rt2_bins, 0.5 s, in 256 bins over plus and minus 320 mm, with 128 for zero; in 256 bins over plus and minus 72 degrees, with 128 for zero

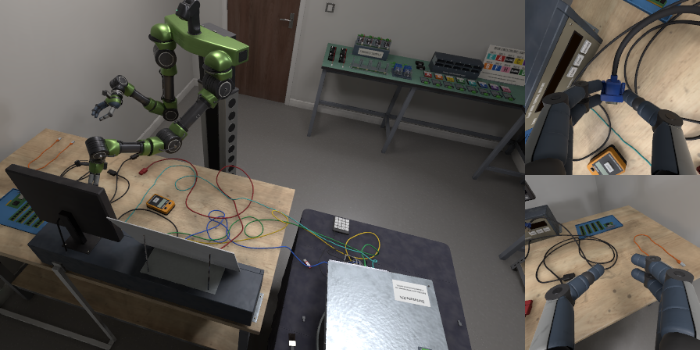R 522 -262 1079, 90 10 -42, 11 -99 -1, 38, tips 0 -20 145, 12 34 147, -12 34 147. L 784 141 1017, 45 11 -89, -49 -80 -34, 26, tips 0 22 144, 12 -22 146, -12 -21 146. Base. Camera 1038 1279 2107, -57 -42 -70, -66 75 8

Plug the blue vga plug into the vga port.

0 128 128 128 128 128 128 179 128 128 128 128 128 128 128 128 128 123 111 168 174 80 90 232 128 128 128 128 128 128 128 128 128 128 128 128
